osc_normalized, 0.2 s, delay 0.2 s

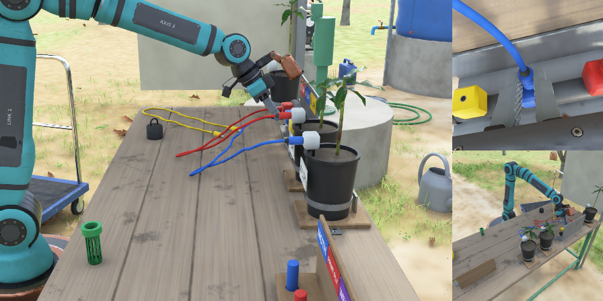R 788 151 83, 57 -1 -82, 1 100 0, 14. Camera 613 -1231 495, 2 94 -35, 100 -2 -1

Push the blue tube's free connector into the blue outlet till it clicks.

[0.010, 0.000, -0.004, 0.000, -0.010, -0.004, 1.00]
